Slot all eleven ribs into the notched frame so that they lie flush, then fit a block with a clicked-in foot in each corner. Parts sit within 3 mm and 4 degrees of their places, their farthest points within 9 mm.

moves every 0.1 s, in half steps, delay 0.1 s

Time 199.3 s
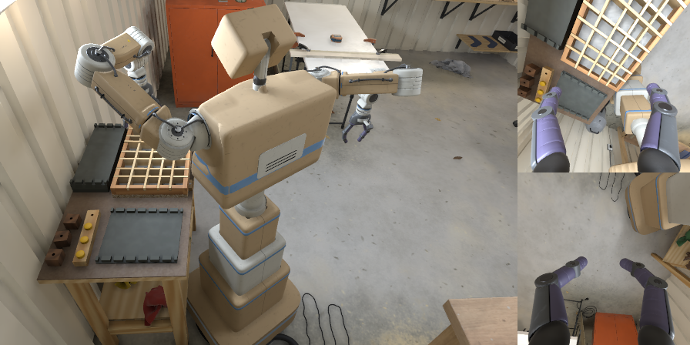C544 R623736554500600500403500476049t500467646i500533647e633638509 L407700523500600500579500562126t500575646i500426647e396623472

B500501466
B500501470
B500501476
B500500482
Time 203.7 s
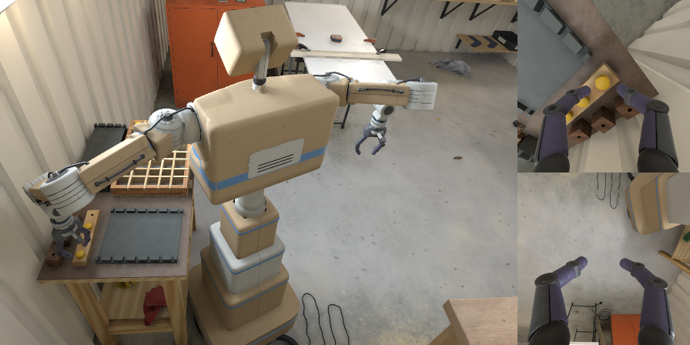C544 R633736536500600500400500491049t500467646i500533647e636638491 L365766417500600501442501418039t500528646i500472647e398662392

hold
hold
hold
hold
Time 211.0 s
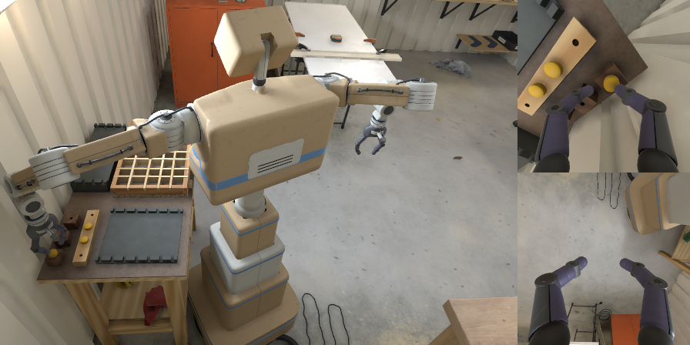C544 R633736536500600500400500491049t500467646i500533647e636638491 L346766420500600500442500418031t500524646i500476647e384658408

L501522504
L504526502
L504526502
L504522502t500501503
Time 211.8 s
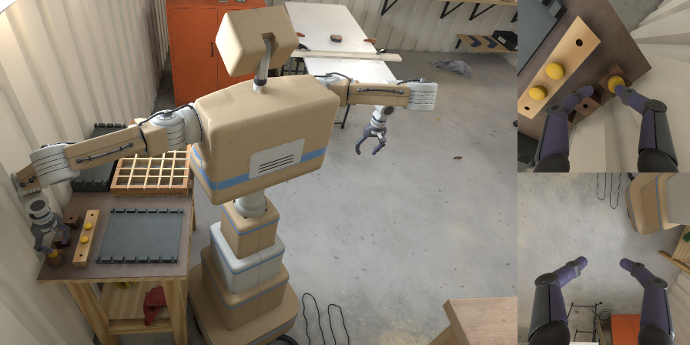C544 R633736536500600500400500491049t500467646i500533647e636638491 L346767421499600498442498418031t500524646i500476647e384658409

L487492478t500500499
L488500482
L493516489
L497528496
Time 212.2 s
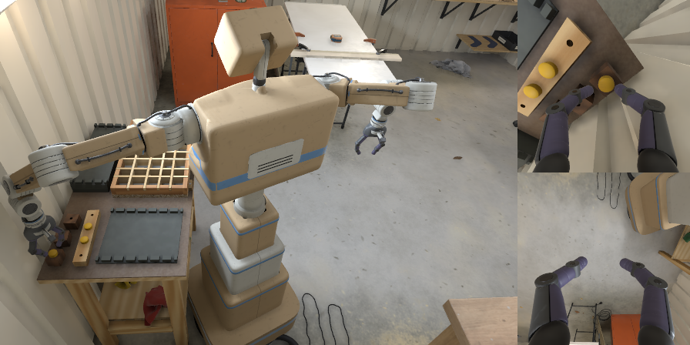C544 R633736536500600500400500491049t500467646i500533647e636638491 L343767416500600500442500418032t500525647i500476647e383659410

L500520500
hold
hold
hold
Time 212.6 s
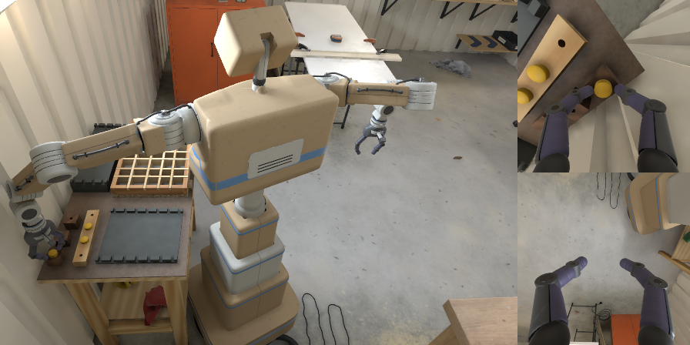C544 R633736536500600500400500491049t500467646i500533647e636638491 L343770416500600500442500418032t500525646i500476646e382659412

hold
hold
Lt500499500
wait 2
Lt500495500i500505500
Lt500495500
Lt500495500
Lt500495500i500499500
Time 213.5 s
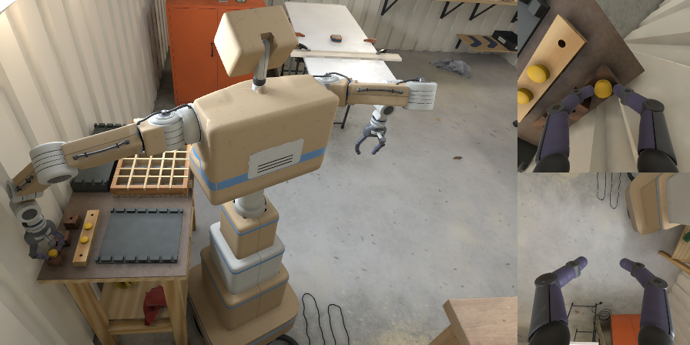C544 R633736536500600500400500491049t500467646i500533647e636638491 L343770416500600500442500418026t500521646i500479647e382659412

Lt500497499i500505499
Lt500492497i500512496
Lt500489495i500520492
Lt500487495i500520492
Li500520492
Li500520493
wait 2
L500492500
L500482500
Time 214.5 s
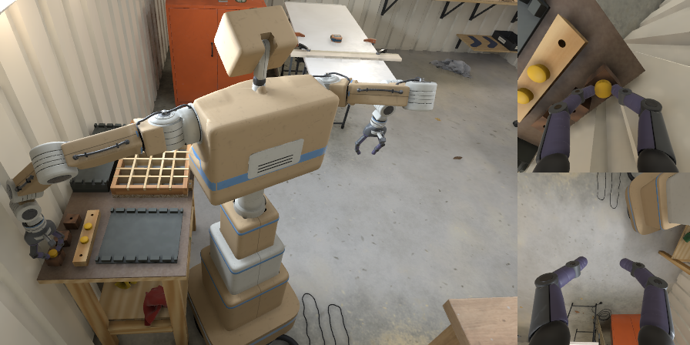C544 R633736536500600500400500491049t500467646i500533647e636638491 L343770416500600500442500418021t500519646i500481646e382659412

L502464500
L502444502
L502430502
L505428505
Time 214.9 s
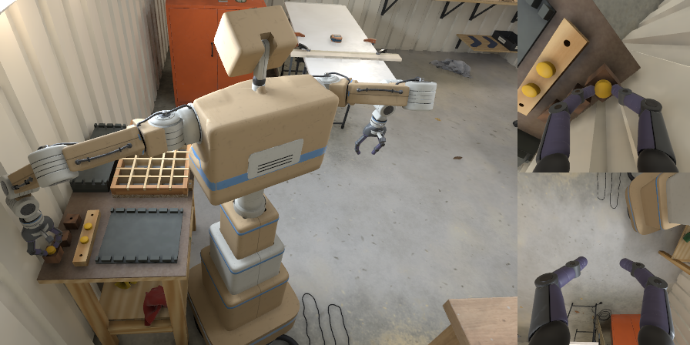C544 R633736536500600500400500491049t500467646i500533647e636638491 L343763416500600500442500418021t500519646i500481646e385658407

L520436519
L541456542
L559474562
L571488574
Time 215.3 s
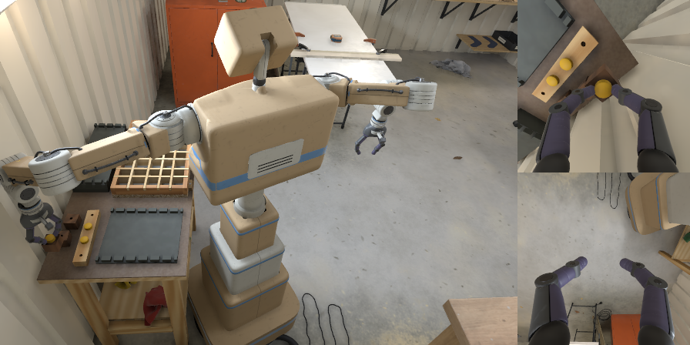C544 R633736536500600500400500491049t500467646i500533647e636638491 L347751420500600500442500418021t500519646i500481646e389655400

L573496576
L575498576
L575498578
L575498578
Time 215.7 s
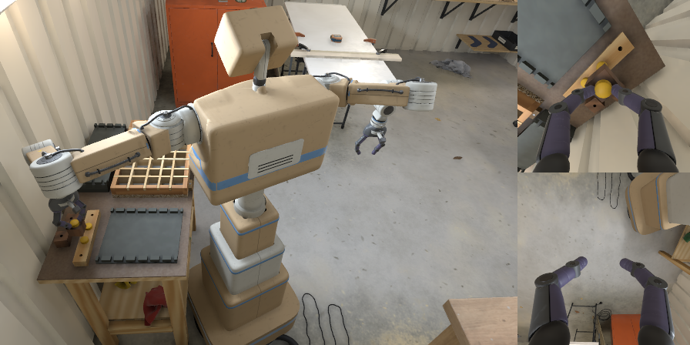C544 R633736536500600500400500491049t500467646i500533647e636638491 L364750438499600499442499418021t500519646i500481646e390655400

L575498578502498498500
L575496576
L573496576
L575498578
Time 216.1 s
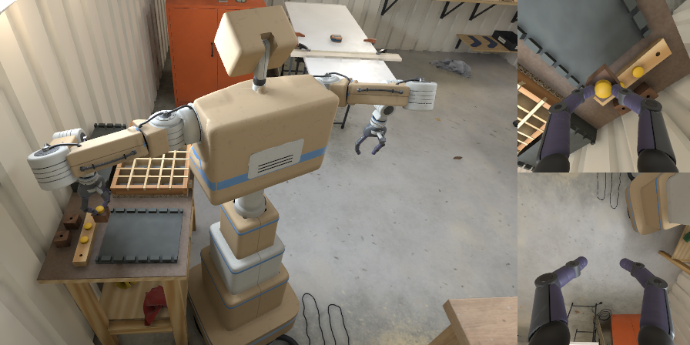C544 R633736536500600500400500491049t500467646i500533647e636638491 L378750452499600500443500418021t500519646i500481646e385655406

L575498576
L573498574e463508602
L575498576e467506617
L571496574500498498500e478500626
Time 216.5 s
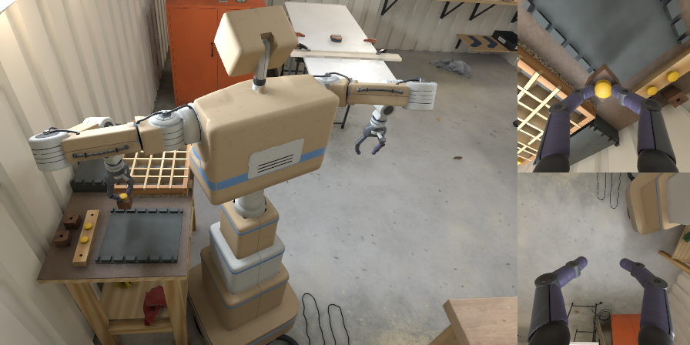C544 R633736536500600500400500491049t500467646i500533647e636638491 L395750469499600500443500418021t500519646i500481646e377657425

L575498574e490506636
L573498574e504504638
L577498576e516492643
L575496576e530486639
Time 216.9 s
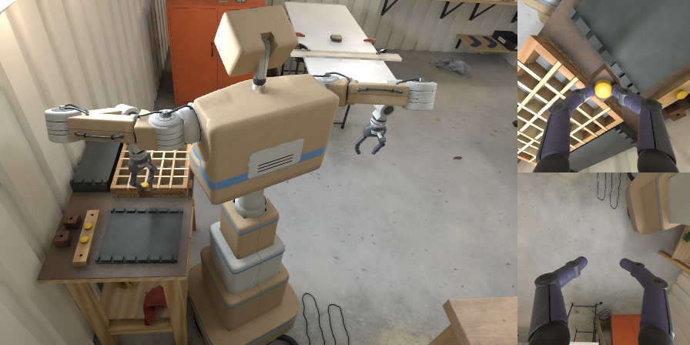C544 R633736537500600500400500491049t500467646i500533647e636638491 L410750484500600500443500418021t500519646i500481646e374658454

L573496574e542492626
L573496572e548496611
L564502563e551502591
L550510549
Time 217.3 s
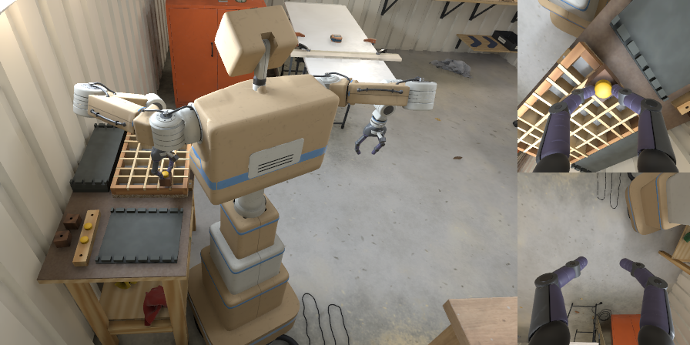C544 R633736537500600500400500491049t500467646i500533647e636638491 L426749501500600500444500417021t500519646i500481646e383656482

L532516530
L515518512
L502514500
hold
